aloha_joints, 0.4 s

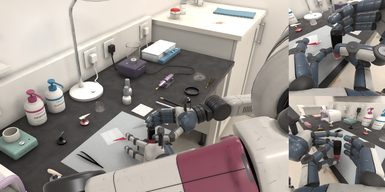R joints 10 36 139 120 -149 -16 80, 480 -17 70, 63 76 -19, 78 -62 10, 37, tips 0 -28 145, 23 26 147, 0 27 147, -23 27 147. L joints 77 34 53 118 -43 54 16, 484 -5 27, 68 -66 -31, -72 -68 -14, 21, tips 0 21 144, 23 -78 145, 0 -17 146, -23 -78 145. Torso joints 181. Camera 141 570 638, 46 -71 -54, -84 -54 0
[1.345, 0.591, 0.926, 2.051, -0.743, 0.935, 0.281, 0.16, 0.000, 0.021, 0.144, 0.023, -0.078, 0.145, 0.000, -0.017, 0.146, -0.023, -0.078, 0.145, 0.167, 0.626, 2.422, 2.098, -2.602, -0.275, 1.397, 0.29, 0.000, -0.028, 0.145, 0.023, 0.026, 0.147, 0.000, 0.027, 0.147, -0.023, 0.027, 0.147, 0.181]

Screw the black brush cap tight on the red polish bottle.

[1.346, 0.592, 0.926, 2.052, -0.742, 0.935, 0.281, 0.05, 0.000, 0.010, 0.141, 0.023, -0.078, 0.144, 0.000, -0.001, 0.140, -0.023, -0.078, 0.145, 0.417, 0.571, 2.375, 2.233, -2.618, -1.022, 1.648, 0.29, 0.000, -0.028, 0.145, 0.023, 0.026, 0.147, 0.000, 0.027, 0.147, -0.023, 0.027, 0.147, 0.181]
